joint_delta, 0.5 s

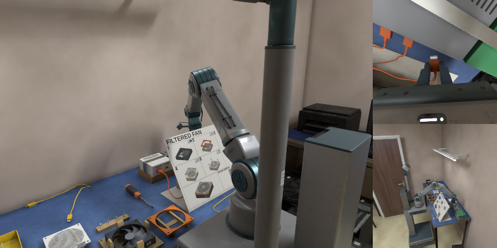R joints 12 45 -19 84 9 58 -61, 570 -257 92, -12 -5 -99, 50 -87 -1, 19. Torso joints 558. Base. Camera -327 590 612, 73 -62 -28, -66 -75 -3

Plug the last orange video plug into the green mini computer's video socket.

R571593456377576565686482 B500500500
